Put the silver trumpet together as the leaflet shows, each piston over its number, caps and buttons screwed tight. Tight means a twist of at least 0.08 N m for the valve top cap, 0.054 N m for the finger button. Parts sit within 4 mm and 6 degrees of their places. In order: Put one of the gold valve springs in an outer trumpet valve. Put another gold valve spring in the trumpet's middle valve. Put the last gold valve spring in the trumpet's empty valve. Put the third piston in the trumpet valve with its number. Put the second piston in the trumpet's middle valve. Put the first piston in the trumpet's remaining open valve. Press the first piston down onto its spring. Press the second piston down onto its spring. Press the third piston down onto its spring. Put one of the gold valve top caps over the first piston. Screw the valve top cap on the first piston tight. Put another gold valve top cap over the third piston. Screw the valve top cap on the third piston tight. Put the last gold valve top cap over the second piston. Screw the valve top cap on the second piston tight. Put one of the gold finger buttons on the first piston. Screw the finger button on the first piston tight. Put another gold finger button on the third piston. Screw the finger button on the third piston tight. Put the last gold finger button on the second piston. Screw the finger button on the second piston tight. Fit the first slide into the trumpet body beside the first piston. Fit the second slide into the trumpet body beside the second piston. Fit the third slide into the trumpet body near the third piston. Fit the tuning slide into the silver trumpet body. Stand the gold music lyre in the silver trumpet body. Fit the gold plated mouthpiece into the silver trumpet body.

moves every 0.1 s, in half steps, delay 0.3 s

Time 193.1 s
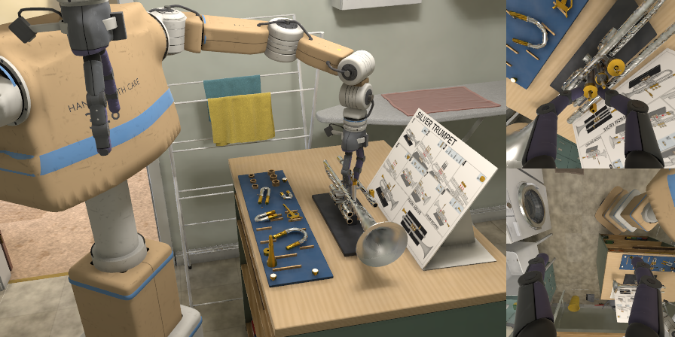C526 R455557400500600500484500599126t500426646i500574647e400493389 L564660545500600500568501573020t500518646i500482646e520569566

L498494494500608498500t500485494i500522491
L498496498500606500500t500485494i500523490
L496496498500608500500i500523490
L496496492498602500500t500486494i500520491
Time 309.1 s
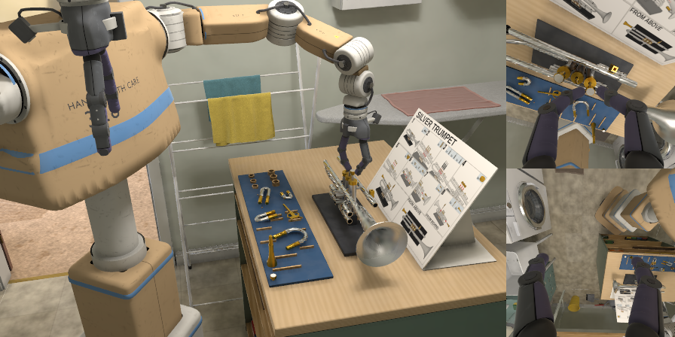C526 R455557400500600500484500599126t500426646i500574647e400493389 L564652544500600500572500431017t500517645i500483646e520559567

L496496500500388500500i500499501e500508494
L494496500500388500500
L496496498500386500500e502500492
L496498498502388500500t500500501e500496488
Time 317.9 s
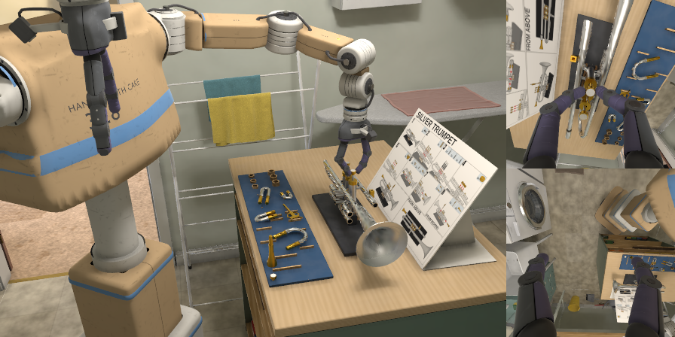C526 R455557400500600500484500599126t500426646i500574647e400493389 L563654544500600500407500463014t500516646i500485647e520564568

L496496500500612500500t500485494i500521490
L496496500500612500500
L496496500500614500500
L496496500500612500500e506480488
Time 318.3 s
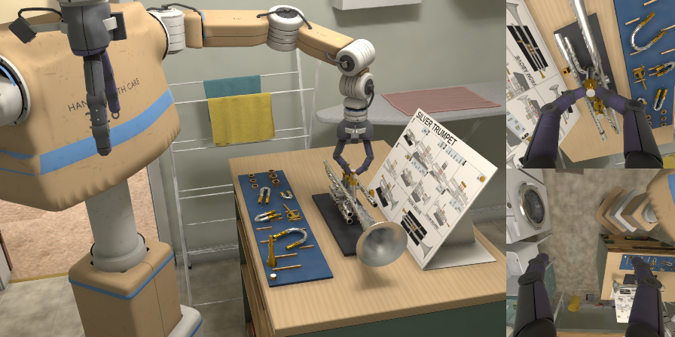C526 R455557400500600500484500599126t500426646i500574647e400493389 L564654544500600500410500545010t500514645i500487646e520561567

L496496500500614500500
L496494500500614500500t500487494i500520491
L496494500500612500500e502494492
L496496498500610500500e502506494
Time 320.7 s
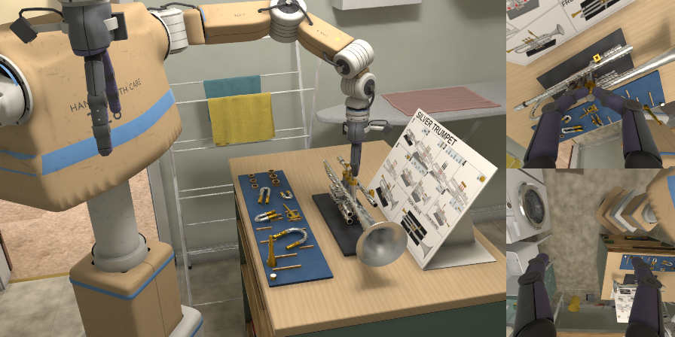C526 R455557399500600500484500599126t500426646i500574647e399493389 L565653544500600500468500405005t500510645i500489646e521555566

L486496502500504502500t500499499i500502499
L486494502500500500500t500500499i500499500
L488494502500462500500t500502500i500498500
L492494502502420502500t500503500i500498500
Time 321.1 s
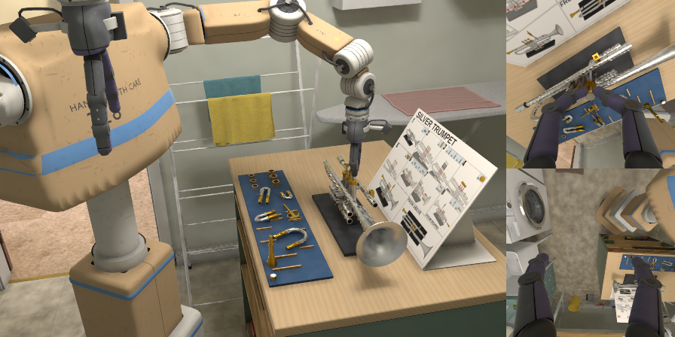C526 R455557400500600500484500599126t500426646i500574647e399493389 L564653544500600499466499406009t500512645i500487646e521555566

L496494502500400502500i500499499
L498496500500396500500
L496498500502396500500t500501500i500499500
L496498500500396500500t500502500i500498500
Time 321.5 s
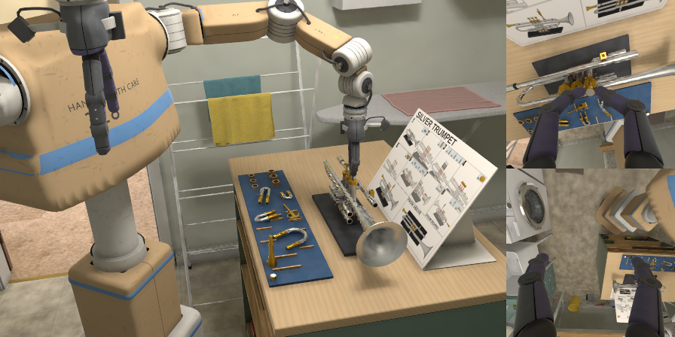C526 R454557400500600500484500599126t500426646i500574647e399493389 L563652544500600499522499402015t500516645i500484646e520557567

L496496498500400500500t500502501
L496496500500400500500t500502501
L496496500500400500500i500499501
L496496498500398500500e502504492
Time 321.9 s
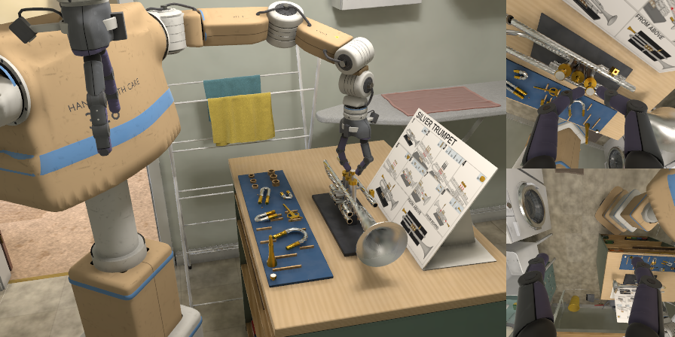C526 R455557400500600500484500599126t500426646i500574647e400493389 L564652544500600500583500445019t500518646i500482646e520561568

L494498498502396500500
L496496498500398500500e504502492
L496496500500400500500e502496492
L496494500500398500500
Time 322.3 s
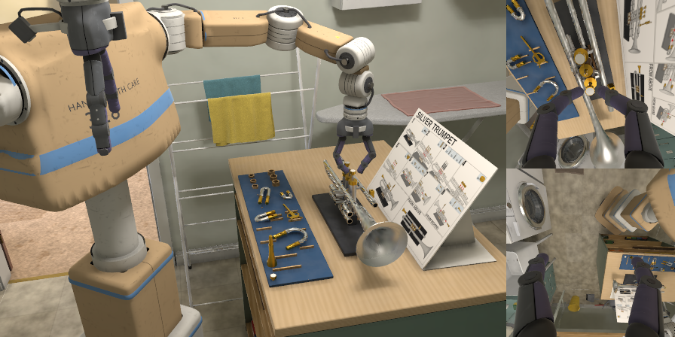C526 R455557400500600500484500599126t500426646i500574647e400493389 L564653544500600500600500509021t500519646i500481647e520562568

L496496500500396500500e502500492
L494498500500398500500
L496496498500400500500e500500492
L496498500500398500500
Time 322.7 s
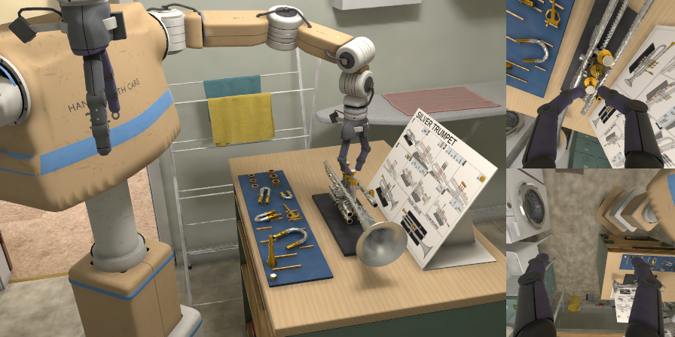C526 R455557400500600500484500599126t500426646i500574647e400493389 L564652544500600500559500581021t500519646i500481647e520562568

L496496500500398500500e502500492
L494498500500402500500
L496500498500432500500e502498490
L496504500500466500500t500498500i500502500
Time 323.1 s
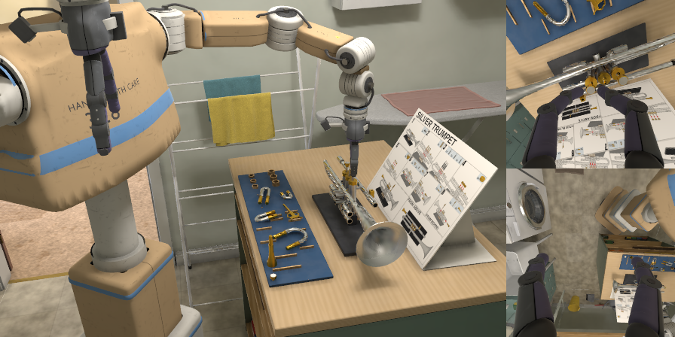C526 R455557400500600500484500599126t500426646i500574647e400493389 L563653544500600500496500600021t500519646i500481647e520562568

Lt500493497i500511496
L496498500500510500500t500496500i500504500
L496498500500548500500t500492497i500512495
L496496500500580500500t500486494i500520491
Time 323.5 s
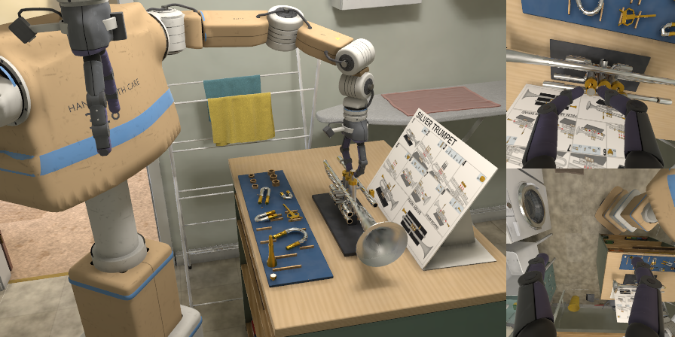C526 R455557400500600500484500599126t500426646i500574647e400493389 L563653544500600500464500593015t500516646i500484646e520562568

L496496498500594500500t500486494i500522490
L496496498500600498500t500488495i500520491
L496496500500600498500i500518492
L498496500500596500500t500489496i500516493e504484486
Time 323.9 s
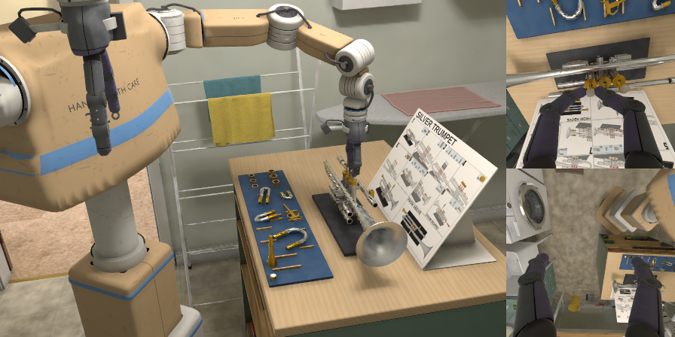C526 R455557400500600500484500599126t500426646i500574647e400493389 L564654544500600500513500599010t500514645i500487645e520561567

L500496498500600500500t500490496i500515494
L500496496500600500500i500514494
L500496494498598498500t500492497i500513495e502498496
Re504500500 L500496492498600498500t500494498i500511496
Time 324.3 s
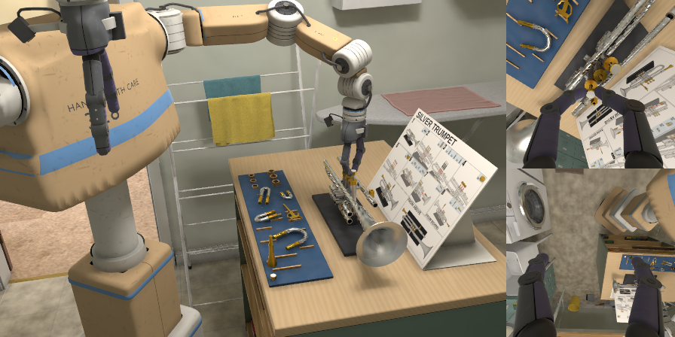C526 R454557400500600500483500599126t500426646i500574647e400493389 L563654545500600500582500557009t500513645i500488645e520557567

L500496490498600500500t500495498i500508497e504504492
L498494488500600500500t500496498i500506497e502502490
L496494486498598500500t500497499i500504499e502502492
L496494490498594500500t500497499i500504499e500504494
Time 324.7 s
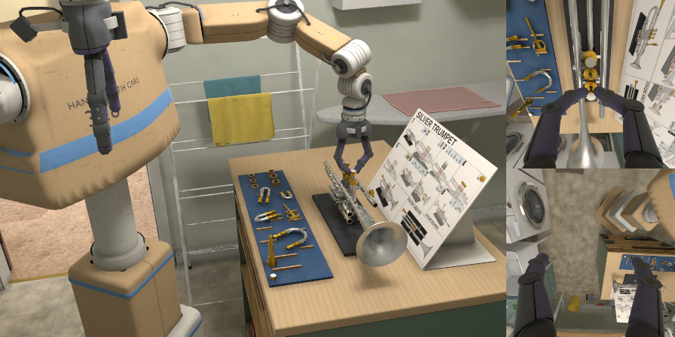C526 R455557400500600500483500599126t500426646i500574647e400493389 L564654546500600500599500488007t500513645i500489645e520557567

L494496492500558500500t500495498i500508497
L494496496500522498500
hold
Lt500495498i500508497
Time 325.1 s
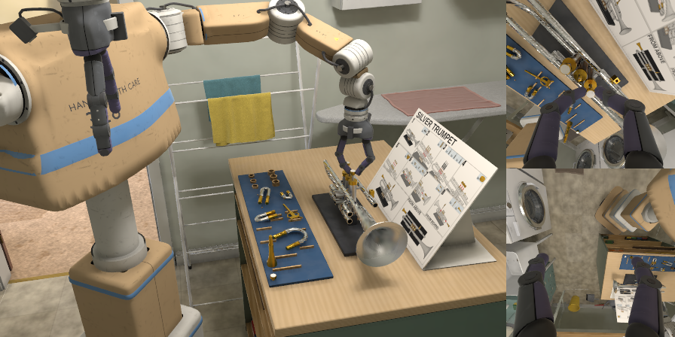C526 R455557399500600500484500599126t500426646i500574647e399493389 L564654545500600500580500440011t500514645i500486646e521557566

Lt500496499i500506498
L494496496500502500500t500499499i500502499
L494496496500506500500t500501500i500499500
Lt500503500i500497500
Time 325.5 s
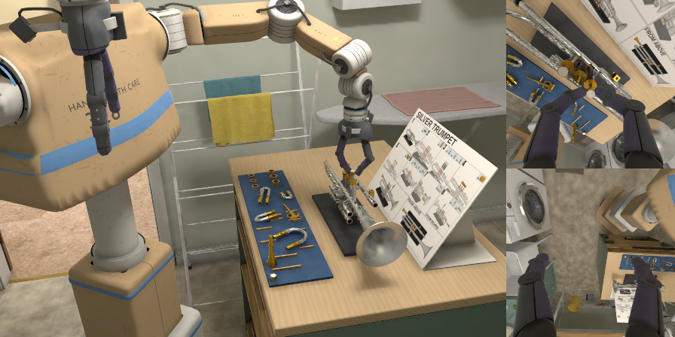C526 R455557400500600500484500599126t500426646i500574647e399493389 L564654545500600500579500438011t500514645i500487646e520556567

L496496498500494500500
L496498500500456500500
L496498500500416500500i500498500
L496498500500396500500t500501500
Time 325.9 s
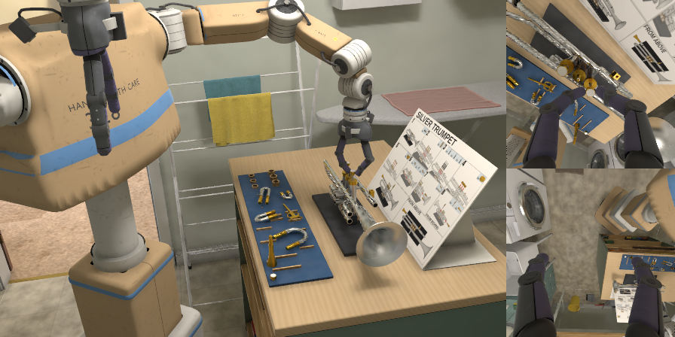C526 R455557400500600500484500599126t500426646i500574647e400493389 L563654544500600500578500437016t500517645i500484646e520556566

L496496500500402500500
L496496502500438500500
L496496500500478500500i500499500
hold
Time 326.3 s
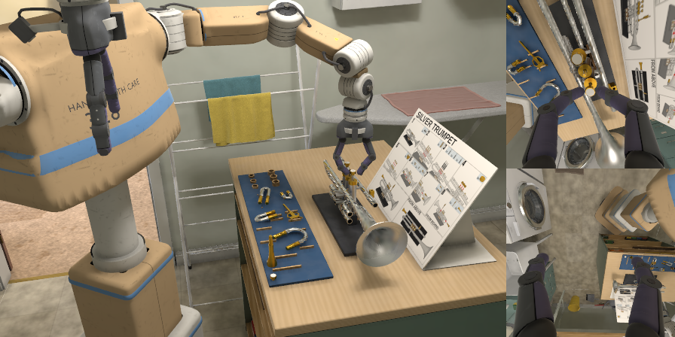C526 R455557400500600500484500599126t500426646i500574647e400493389 L564654544500600500600500501019t500518646i500482646e520560567

L496496498500500500500t500496500i500504500
hold
Li500504500
Lt500496499i500507498
